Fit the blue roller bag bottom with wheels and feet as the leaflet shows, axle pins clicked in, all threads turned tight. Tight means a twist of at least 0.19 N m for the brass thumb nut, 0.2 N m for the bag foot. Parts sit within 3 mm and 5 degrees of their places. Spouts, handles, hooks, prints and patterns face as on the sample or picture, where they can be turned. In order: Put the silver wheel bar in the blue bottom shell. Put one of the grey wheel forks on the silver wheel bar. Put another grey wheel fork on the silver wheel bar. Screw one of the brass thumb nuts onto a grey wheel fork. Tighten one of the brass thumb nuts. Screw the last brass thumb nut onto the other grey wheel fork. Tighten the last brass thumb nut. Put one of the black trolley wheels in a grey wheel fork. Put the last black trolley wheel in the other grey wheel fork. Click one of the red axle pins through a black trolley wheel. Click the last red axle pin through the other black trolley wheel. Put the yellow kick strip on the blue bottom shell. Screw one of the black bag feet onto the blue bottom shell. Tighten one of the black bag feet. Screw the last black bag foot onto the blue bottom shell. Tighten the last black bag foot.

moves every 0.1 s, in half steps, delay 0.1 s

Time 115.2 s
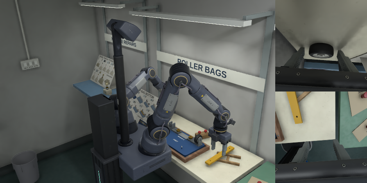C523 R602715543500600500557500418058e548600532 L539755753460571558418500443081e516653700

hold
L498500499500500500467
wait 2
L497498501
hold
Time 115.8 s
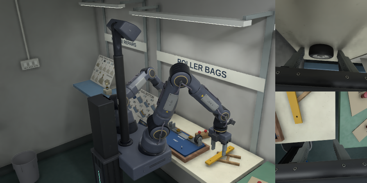C523 R602715543500600500557500418058e548600532 L539755753460571558418500443075e516654700

hold
hold
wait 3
L498476499
L500452496502496497500
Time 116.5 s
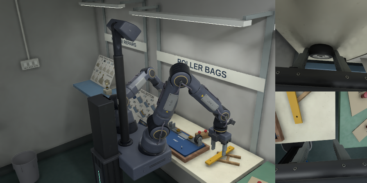C523 R602715543500600500557500418058e548600532 L539755753460571558418500443058e516654700

L508436484509484485500
L513434466518468474500
L520442451525456466500
L525452438528450461500
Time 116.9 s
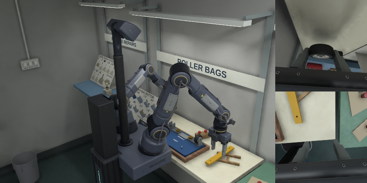C523 R602715543500600500557500418058e548600532 L541745750460571558425511435058e514645698

L527466432529448459500
L529468429529448459500
L529470429529450459500e517482468
L530470427530448457500e518482466
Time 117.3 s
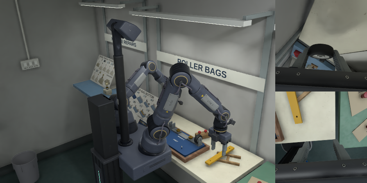C523 R602715543500600500557500418058e548600532 L546736737460571558459543419058e518638690

L528472430529448459500
L532472428528448456500
L530472430530448457500
L528472430530448457500
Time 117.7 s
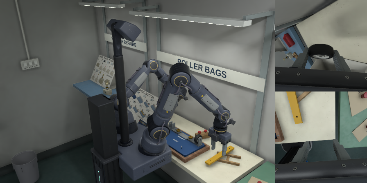C523 R602715543500600500557500418058e548600532 L553731722460571558504565424058e521634683

L529472429530448457500
L527472428529450459500
L524474428527450458500
L520476424528448456500
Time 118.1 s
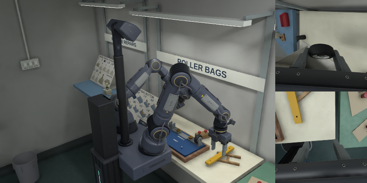C523 R602715542500600500557500418058e548600532 L559725708460570559548571448058e525631673

L510480425529450459500
L502482422529448459500e511488455
L494486420529448459500e505486456
L487490417528448456500
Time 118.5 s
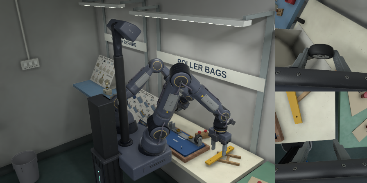C523 R602715542500600500557500418058e548600532 L562721692459570558580558485058e528627663

L477494421530448457500
L475498422530448457500
L472502422530448457500
L473508425529450459500
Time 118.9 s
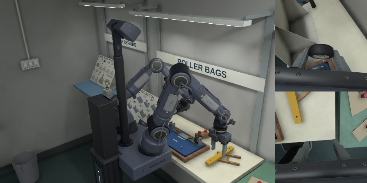C523 R602715542500600500557500418058e548600532 L559720676459570558591531526058e528624652

L477524444522460467500
L483538462517470475500
L490530482508482486500
hold
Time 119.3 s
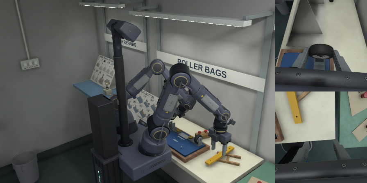C523 R602715542500600500557500418058e548600532 L555723664459570558584505553058e530624642

hold
hold
hold
hold
L497506501
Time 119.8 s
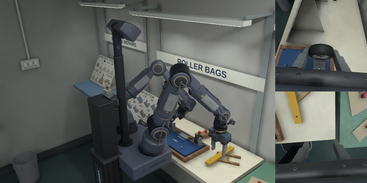C523 R602715542500600500557500418058e548600532 L555726663459571558582500558058e531624641

L496512502500502500500
L496514502
L497512501
L497514501
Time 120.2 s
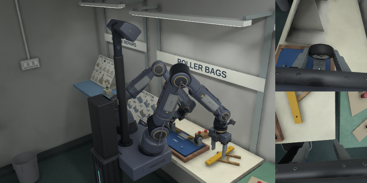C523 R602715542500600500557500418058e548600532 L554728663459571558582501557058e531625641

L497516501
L497510501499500497500e505506508
hold
hold
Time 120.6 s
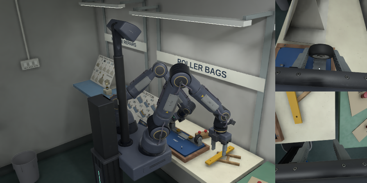C523 R602715542500600500557500418058e548600532 L555731663460571558582500557058e533627641

hold
hold
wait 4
L496514502
L496528502
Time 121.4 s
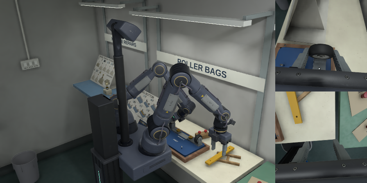C523 R602715542500600500557500418058e548600532 L554731663460571558582500557058e533627642

L497534501
L498530499500500500500
L497522501
L497514501500500500519
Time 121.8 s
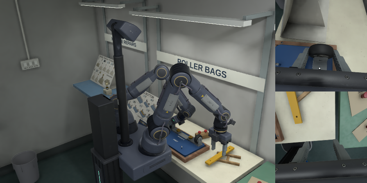C523 R602715542500600500557500418058e548600532 L554738663460571558582500557058e536631641

L499506502
hold
hold
hold
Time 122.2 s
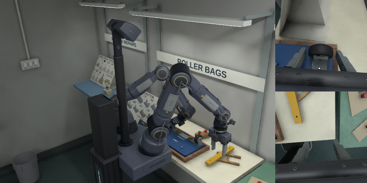C523 R602715542500600500557500418058e548600532 L555739663460571558582500557077e537632641

hold
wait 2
R500504528492482498484 L502478492496508500500
R503510560483464497500 L510454487490518501500
R505514589475446495500 L520424491485528502500
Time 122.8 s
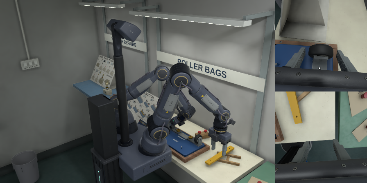C523 R602715544501600499560499420058e548600532 L555738663461571558583501556077e536631641

R505518601473438495500 L522410502481534505500
R506518606471434494500 L524402526477538503500e430434554
R510518608471434494500e571524568 L523402551476540504500e424440569
R510518611471434494500 L519406570476540504500e421448574
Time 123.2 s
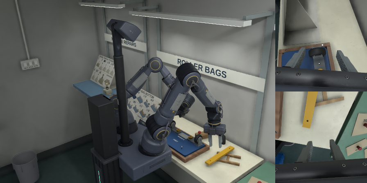C523 R604719563508598482587484453042e560603540 L560721663472578556593509534077e525618647

R510518611471434494500 L519410574476542504500
R510518611471434494500 L518414576476542504500
R510516611472434492500 L514414578476540504500
R510516611472434492500 L498418578476540504500
